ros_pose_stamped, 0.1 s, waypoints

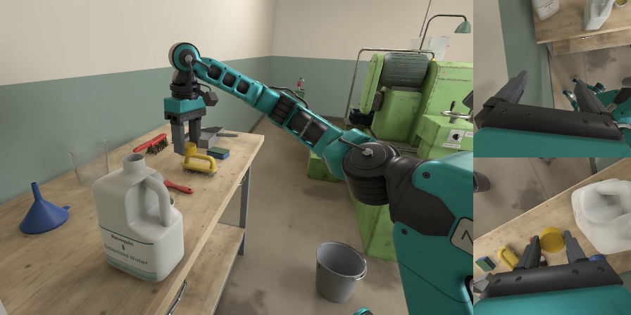R 278 -575 250, 0 0 -100, 87 49 0, 47. L 335 -12 477, 35 -29 -89, -86 -47 -18, 94. Camera 471 9 484, -46 -79 -40, -87 48 4
right_pose: {position: {x: 0.2784, y: -0.5754, z: 0.2498}, orientation: {x: 0.505, y: 0.863, z: 0.000, w: 0.001}}
right_gripper: {position: 0.0468}
left_pose: {position: {x: 0.3351, y: -0.0116, z: 0.4768}, orientation: {x: 0.826, y: -0.514, z: 0.229, w: 0.032}}
left_gripper: {position: 0.0940}

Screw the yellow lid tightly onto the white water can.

right_pose: {position: {x: 0.2784, y: -0.5758, z: 0.2611}, orientation: {x: 0.505, y: 0.863, z: 0.001, w: 0.002}}
right_gripper: {position: 0.0368}
left_pose: {position: {x: 0.3351, y: -0.0118, z: 0.4770}, orientation: {x: 0.826, y: -0.514, z: 0.229, w: 0.032}}
